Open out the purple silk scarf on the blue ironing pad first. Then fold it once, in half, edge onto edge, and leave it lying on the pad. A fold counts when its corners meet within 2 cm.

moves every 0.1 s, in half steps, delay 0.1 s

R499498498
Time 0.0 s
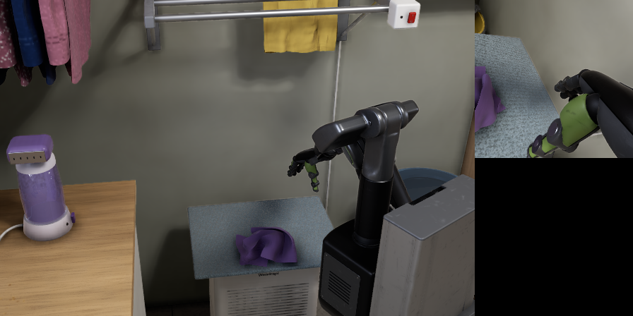C530 R551731621500600500440500580083t516498613i525600610m507602614r489602610l471598591e571653533

R499500498
R498506495497498499500
R492516488492496501500
R488528479486494502500e512498521
R485540472479492503500e518498531
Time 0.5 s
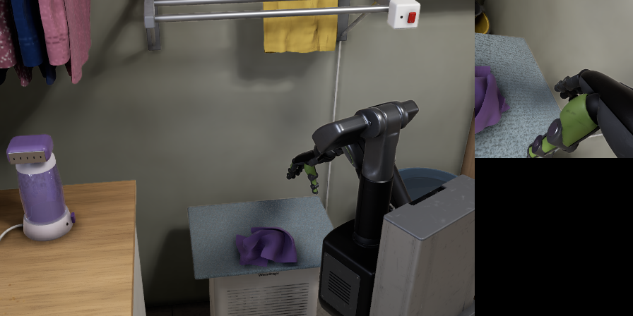C530 R550733620500600497439502579083t516498613i525600610m507602614r489602610l471598591e571653534

R483550462473490503500e522498538
R479556453468486506500e523502547
R476558443464484507500e528504553
R476560432459482507500e533508560
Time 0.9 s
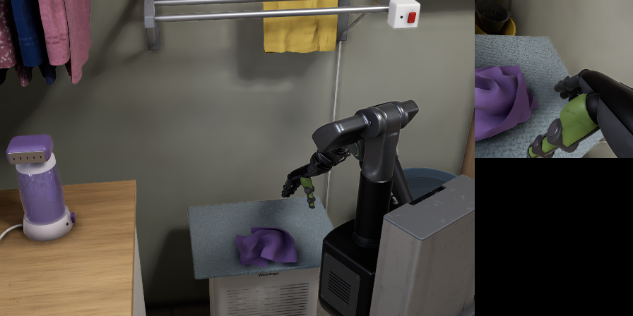C530 R547743612498598480433514573083t516498613i525600610m507602614r489602610l471598591e575653541

R474556424456482509500e539512563
R473550416452480511500e545520570
R475540415451478513500e550526572
R478530413452478515500e555534574
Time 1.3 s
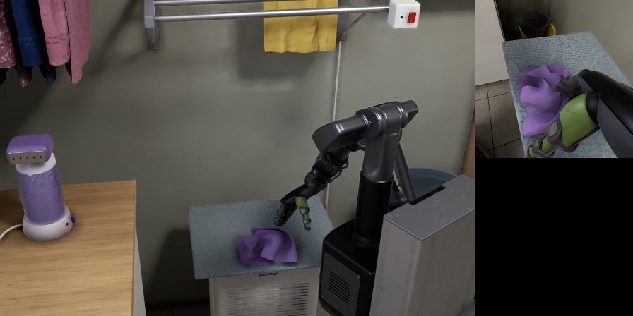C530 R541755594497585447422531554083t516498613i525600610m507602614r489602610l471598591e583655554

R481520414451478518500e559542572
R486508421454478519500e563550568
R490498430457480522500e568558564
R497490440460482523500e572564558
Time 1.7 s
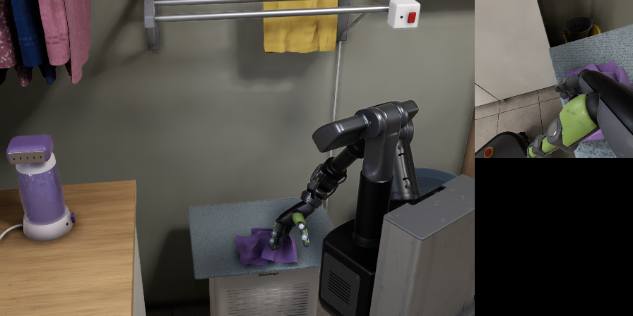C530 R538758577499562422411535529083t516498613i525600610m507602614r489602610l471598591e594664568

R505486452463482521500e574570548
R512484464468484521500e576576538
R518484477473488523500e579580528
R520490487485490526500e578580518
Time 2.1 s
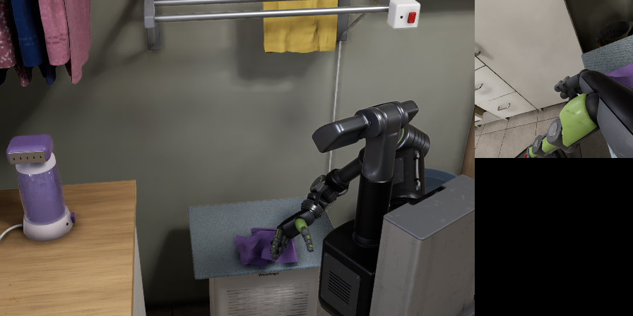C530 R539755568501541409404525510083t516498613i525600610m507602614r489602610l471598591e609677578

R514500498503490531500e574582508
R504510509524492539500e570584499
R496516526544496548500e569576487
R496516544556502547500e564566478
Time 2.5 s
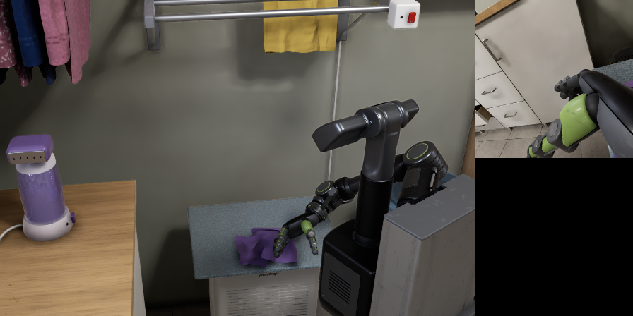C530 R541756568497546411400501504083t516498613i525600610m507602614r489602610l471598591e624694581

R503514560563508542500e565556469
R513512578564514535500e561548464
R523510584562518527500
R532506586561518519500
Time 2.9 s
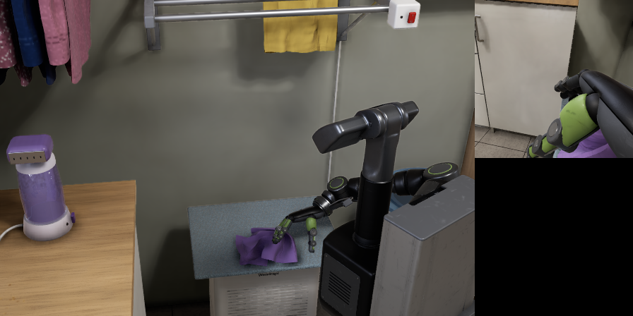C530 R542759580477573435404473504083t516498613i525600610m507602614r489602610l471598591e637706575

R541502587559518513500e545522458
R548500582553518507500
R548498573546516504500e534516463
R546496563539514500500
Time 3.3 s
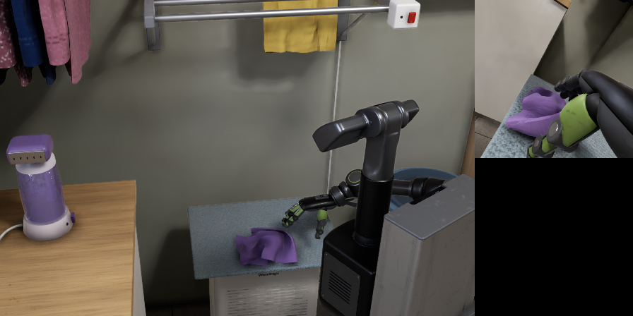C530 R551761601462589477408461503083t516498613i525600610m507602614r489602610l471598591e646712566

R541496552533512496500e522500475
R531494534524508496500e514492483
R520498520514506496500e510492489
R509498511e505496496
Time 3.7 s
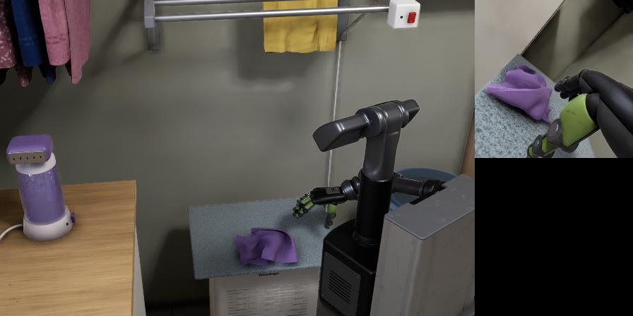C530 R558760611462593499407462501083t516498613i525600610m507602614r489602610l471598591e651713561

R502500504502500499500
hold
hold
hold
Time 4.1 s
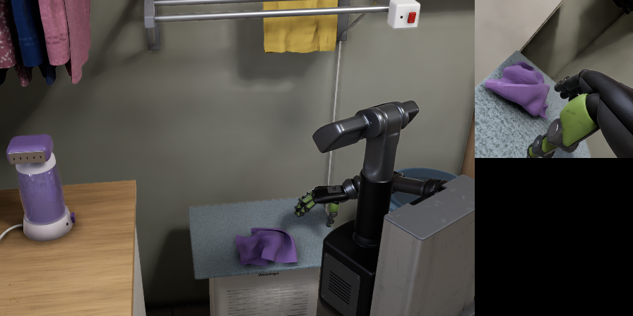C530 R559760612463593500407463501083t516498613i525600610m507602614r489602610l471598591e651712560

hold
hold
R498498496
hold
R497498499
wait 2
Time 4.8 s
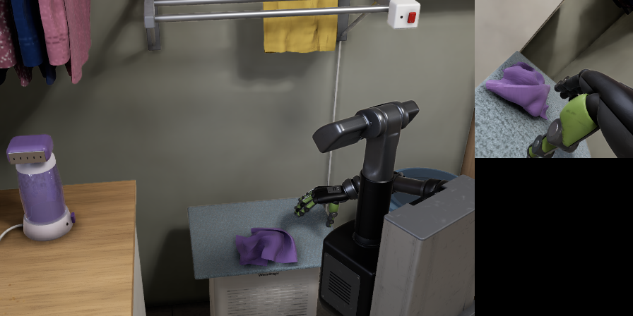C530 R559760612463593500407463501083t516498613i525600610m507602614r489602610l471598591e651712560

R499498498
hold
Rr500498501
Rr499479503l500492504
Rr499453491l502468504
Ri501500500r499448466l503450488
Rr499469453l503458468
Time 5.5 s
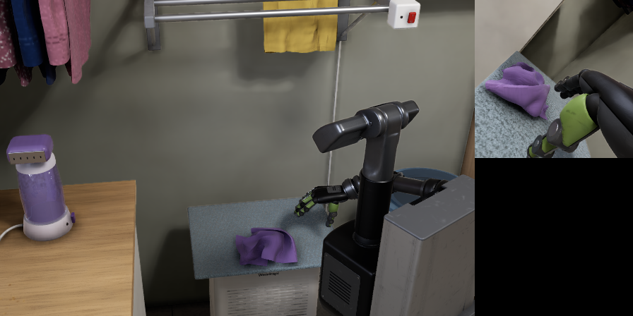C530 R559760612463593500407463501083t516498613i525600610m507602614r488577612l471585596e651712560

Rr500491466l500479465
Rr500502486
Rr501500496l501500493
R495498498t500503500i500497501m500497500r501500497l501500497
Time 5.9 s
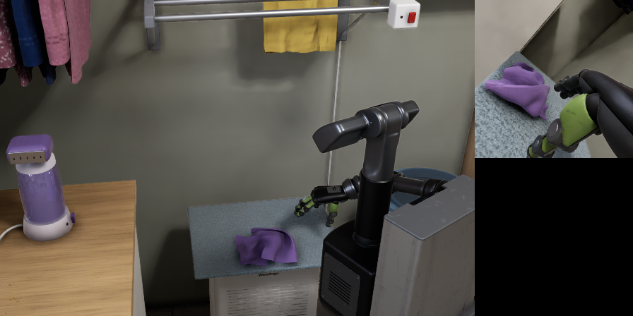C530 R559760612463593500407463501083t516498613i526600610m507602614r487546567l473543561e651712560

R481498493501494493500t500509500i500492502m500491500
R466498489503486483500t500512500i500490503m500488500
R449498484505478476500t500511500i500492502m500488500
R441496481505476472500t500511500i500492502m500488500
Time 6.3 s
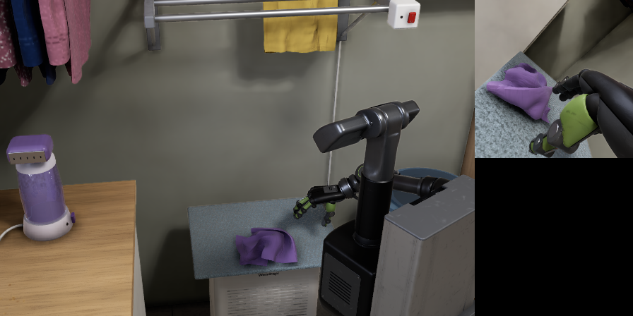C530 R556760611467595500406467497071t516506614i526593612m506594614r488546564l474543558e649711563

R438496480504474470500t500511500i500490502m500490500
R441504481505476472500i500495501m500495500
R457526487504482479500t500502500i500495501m500497500
R474546490501490488500t500498500i500501500m500499500
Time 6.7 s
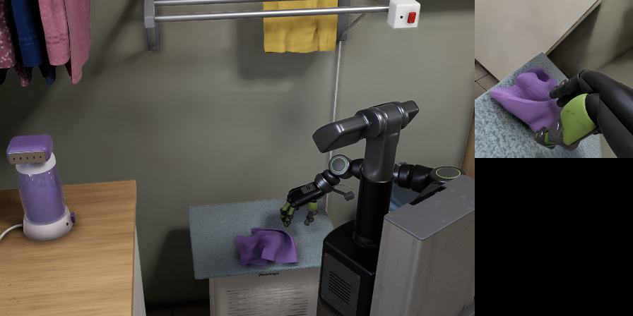C530 R544760607487599498403487479048t516518614i526583614m506582614r488546564l474543558e638708575

R489552494500494496500t501509498i499495500m500494499r500500499l500500499
R497544497t500502500i500499500m500499500l500501500
R499524498t500507499i500497500m500497500
Rt499497500i500501500m500502500
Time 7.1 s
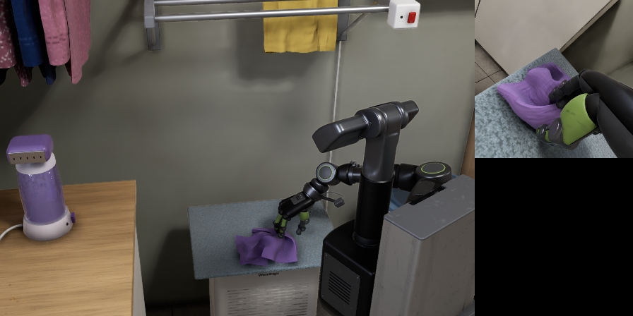C530 R541769606493600498404493474040t517523613i525580614m506578614r488546563l474544558e632708579

Ri500500501
Rr500500501
Rl500499500
hold
